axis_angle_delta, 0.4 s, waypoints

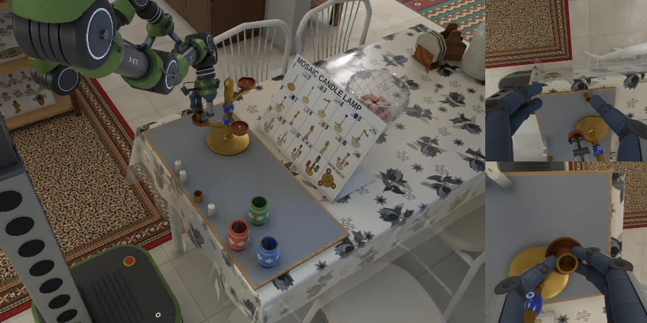R 501 130 889, -13 12 -98, -2 99 13, 17, tips 0 -19 145, 12 16 146, -12 15 146. L 484 358 988, 0 0 -100, 98 -19 0, 66, tips 0 42 146, 12 -41 146, -12 -41 147. Base. Camera -51 -923 1892, 40 57 -72, 84 -54 3

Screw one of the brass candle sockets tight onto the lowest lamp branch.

right position: -0.2 0.1 0.0; rotation: 0.00 0.01 -1.00 57.6; gripper: 0.3; thumb: 0.0 2.3 -1.0; index: 0.0 -1.7 -0.7; middle: 0.0 -1.6 -0.7
left position: 0.0 0.0 0.0; gripper: 6.6; thumb: 0.0 0.0 -0.1; middle: 0.0 0.0 0.0
base: 0.0 0.0 0.0
